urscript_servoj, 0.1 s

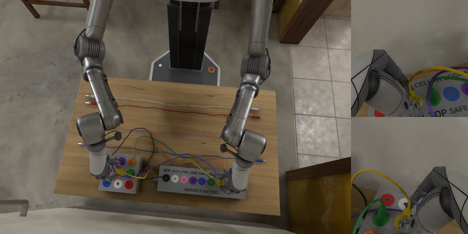R joints 38 27 -27 81 28 -64 49, 784 -213 104, 5 32 -95, 99 -17 0, 10, tips 15 32 135, 16 68 136, 7 47 79, -11 43 72. L joints 35 12 -11 77 16 -66 35, 783 195 74, 6 -32 -94, -98 -18 0, 6, tips 16 -35 134, 17 -67 135, 7 -47 83, -11 -44 71. Torso joints 831. Base. Camera 851 27 1045, -31 -4 -95, -10 99 -1
servoj([0.6595, 0.4714, -0.4684, 1.4223, 0.4914, -1.1148, 0.8491]) # right
rq_move(231) # right
set_thumb([0.015, 0.032, 0.135]) # right
set_index([0.016, 0.068, 0.136]) # right
set_middle([0.007, 0.047, 0.079]) # right
set_ring([-0.011, 0.043, 0.072]) # right
servoj([0.6129, 0.2132, -0.1890, 1.3361, 0.2822, -1.1552, 0.6188]) # left
rq_move(240) # left
set_thumb([0.016, -0.035, 0.134]) # left
set_index([0.017, -0.067, 0.135]) # left
set_middle([0.007, -0.047, 0.083]) # left
set_ring([-0.011, -0.044, 0.071]) # left
set_torso([0.831])
set_base([0.000, 0.000, 0.0000])

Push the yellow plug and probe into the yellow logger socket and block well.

servoj([0.6586, 0.4719, -0.4680, 1.4207, 0.4922, -1.1120, 0.8475]) # right
rq_move(233) # right
set_middle([0.007, 0.047, 0.080]) # right
servoj([0.6148, 0.2131, -0.1896, 1.3321, 0.2847, -1.1545, 0.6175]) # left
set_index([0.016, -0.067, 0.135]) # left
set_base([0.000, 0.000, -0.0001])
